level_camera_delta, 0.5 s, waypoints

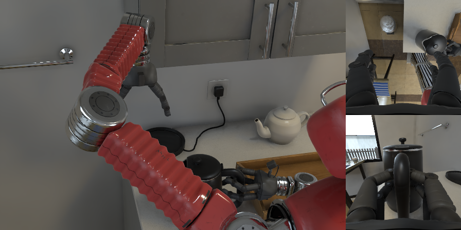R 187 955 1106, -100 -6 1, 1 1 100, 0, tips 18 -9 142, 18 -8 121, -18 17 149, -18 -19 149. L -74 689 1083, 0 100 0, 97 0 22, 126, tips 18 74 147, 18 -74 147, -18 -74 147, -18 74 147. Camera 1094, 1 54 84, 100 -2 0

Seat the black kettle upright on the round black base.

R490450510500500501500t500521489i500494492m500499500r500500501 L500500500
